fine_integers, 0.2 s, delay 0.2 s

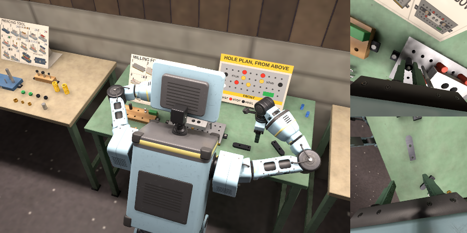R 378 -340 168, 0 -1 -100, 100 -2 0, 72. L 477 147 61, 0 0 -100, 24 -97 0, 19. Base. Camera -763 -315 1468, 64 24 -73, 31 -95 -4
37752,-34023,16768,22428,21929,-52,7187,47697,14654,6071,-31167,-3756,-76,1872,0,0,0

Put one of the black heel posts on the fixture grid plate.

37725,-34032,16784,22426,21929,-52,7187,47687,14667,5839,-31195,-3763,-125,0,-7,9,5
